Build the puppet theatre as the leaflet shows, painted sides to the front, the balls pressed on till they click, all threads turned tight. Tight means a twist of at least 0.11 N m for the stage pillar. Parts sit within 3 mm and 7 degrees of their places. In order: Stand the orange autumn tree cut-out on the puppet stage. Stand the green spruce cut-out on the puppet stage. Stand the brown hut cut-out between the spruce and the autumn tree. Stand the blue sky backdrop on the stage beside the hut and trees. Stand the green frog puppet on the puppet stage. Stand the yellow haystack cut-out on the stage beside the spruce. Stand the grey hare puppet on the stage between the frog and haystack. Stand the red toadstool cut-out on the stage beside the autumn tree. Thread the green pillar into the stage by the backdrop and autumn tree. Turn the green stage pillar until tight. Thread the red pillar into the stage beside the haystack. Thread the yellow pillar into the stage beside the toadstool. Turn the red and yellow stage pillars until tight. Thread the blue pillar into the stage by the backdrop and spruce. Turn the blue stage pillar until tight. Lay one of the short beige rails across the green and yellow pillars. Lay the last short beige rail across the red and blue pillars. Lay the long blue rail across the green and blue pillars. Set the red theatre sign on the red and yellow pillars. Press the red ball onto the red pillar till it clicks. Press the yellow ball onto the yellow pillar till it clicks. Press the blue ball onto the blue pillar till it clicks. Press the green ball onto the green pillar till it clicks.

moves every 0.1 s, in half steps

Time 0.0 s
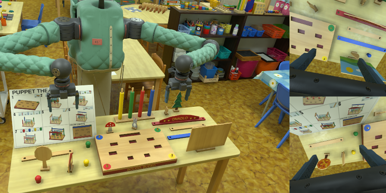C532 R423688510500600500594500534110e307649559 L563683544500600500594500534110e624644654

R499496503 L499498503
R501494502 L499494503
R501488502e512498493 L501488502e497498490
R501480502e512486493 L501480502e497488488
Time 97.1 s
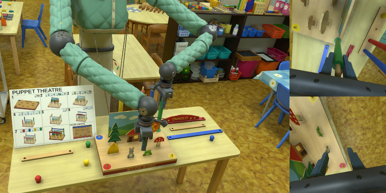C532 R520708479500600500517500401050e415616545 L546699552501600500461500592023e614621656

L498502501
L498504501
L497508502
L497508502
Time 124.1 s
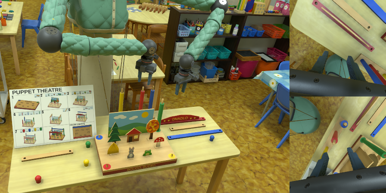C532 R520683585500600500589500454050e403613542 L580707607500600500423499436050e634587701

R496526525500494500500 L496496500
R498518508 L496496500500500500500
R497508502
hold
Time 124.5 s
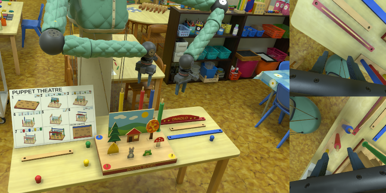C532 R520688590500600500591500458050e404615543 L580707606500600500423500436050e634587700

hold
hold
R498518501
R498540501
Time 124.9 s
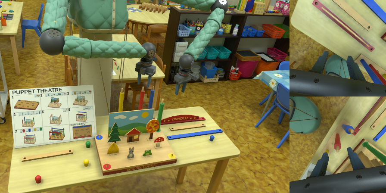C532 R520691590500600500591500458050e404616543 L580707607500600500423500436050e634587700

R497562502
R497568502
R497568502
R498556501500500500500
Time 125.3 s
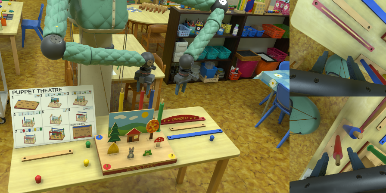C532 R520705590500600500591500458050e404622546 L580707606500600500423500436050e634587700

R498538501
R498522501
R497508502
hold
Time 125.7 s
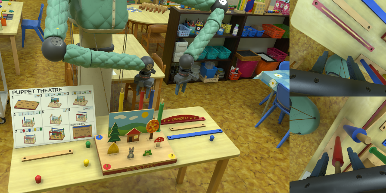C532 R520709590500600500591500458050e405625547 L580707607500600500423500436050e634587700

hold
R498496501500500500460
R498496501500500500460
R498498501500500500460
R497498502500500500460
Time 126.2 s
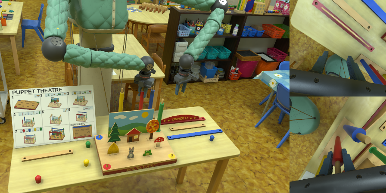C532 R520709590500600500591500458023e405625547 L580707606500600500423500436050e634587700

R497498502500500500477
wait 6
R498500501
hold
hold
R497480502
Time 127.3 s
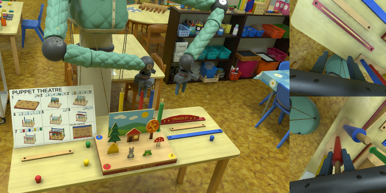C532 R520709590500600500591500458023e405625547 L580707607500600500423500436050e634587700

R498456501
R496422498
R494398494500498500500
R490386483500494500500
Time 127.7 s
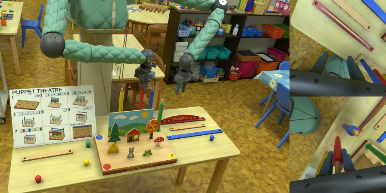C532 R520695589500600500591500458023e404618544 L580707606500600500423500436050e634587700

R487386470500492500500
R481392451500488500500
R476402435500484500500
R470416420500480500500
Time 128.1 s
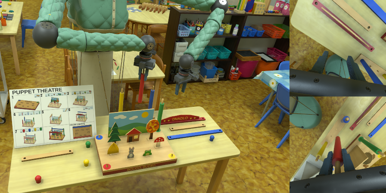C532 R516674580500600500594500466023e398605539 L580707607500600500423500436050e634587700

R468426412500478500500
R464440403500476500500
R464450398500474500500
R462462395500472500500
